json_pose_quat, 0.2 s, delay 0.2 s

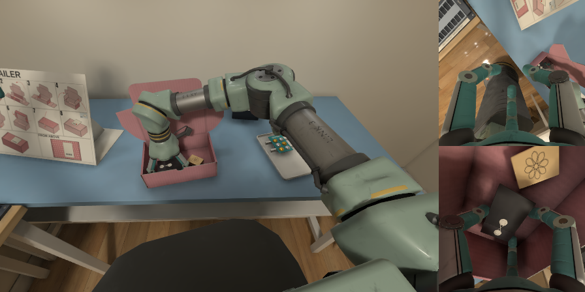R 508 41 16, 0 0 -100, -100 4 0, 72, tips 0 -50 147, 34 20 146, -35 22 146. L 460 298 344, 17 0 -99, 92 -34 16, 44, tips 0 30 147, 25 -15 147, -26 -15 147. Base. Head -15 46. Camera 103 -19 513, 67 -18 -72, -26 -97 0
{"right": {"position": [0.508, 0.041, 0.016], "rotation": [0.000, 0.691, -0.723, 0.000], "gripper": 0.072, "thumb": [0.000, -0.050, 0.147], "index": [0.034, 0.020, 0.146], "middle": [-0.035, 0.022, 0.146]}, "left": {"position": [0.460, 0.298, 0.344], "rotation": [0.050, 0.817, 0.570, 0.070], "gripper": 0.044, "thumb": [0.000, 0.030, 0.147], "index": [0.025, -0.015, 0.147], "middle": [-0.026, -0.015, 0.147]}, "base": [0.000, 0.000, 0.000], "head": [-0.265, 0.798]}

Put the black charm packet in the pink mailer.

{"right": {"rotation": [0.000, 0.691, -0.723, 0.001], "gripper": 0.084, "thumb": [0.000, -0.057, 0.147], "index": [0.043, 0.024, 0.146], "middle": [-0.044, 0.026, 0.146]}, "left": {"rotation": [0.049, 0.817, 0.570, 0.071], "index": [0.026, -0.015, 0.147], "middle": [-0.027, -0.015, 0.147]}}
